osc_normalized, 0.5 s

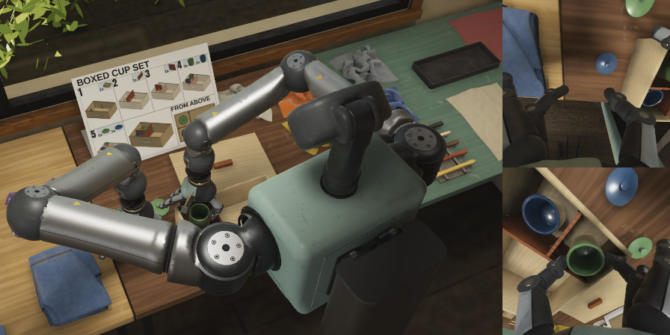R 450 70 104, 0 1 -100, 78 63 0, 51, tips 0 -36 145, 23 100 132, 0 32 147, -23 89 140. L 437 256 145, 1 -1 -100, -13 -99 1, 55, tips 0 37 145, 23 -103 129, 0 -35 146, -23 -102 129. Base. Camera -416 562 1554, 50 -38 -78, -55 -84 5

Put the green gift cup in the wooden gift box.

[-0.001, 0.002, -0.149, 0.000, 0.000, 0.000, 0.42, 0.000, 0.000, 0.000, 0.000, 0.000, 0.000, 0.000, 0.000, 0.000, 0.000, 0.000, 0.000, 0.000, 0.000, 0.000, 0.000, 0.000, 0.000, 0.13, 0.000, 0.000, 0.000, 0.000, 0.000, 0.000, 0.000, 0.000, 0.000, 0.000, 0.000, 0.000, 0.000, 0.000, 0.000]
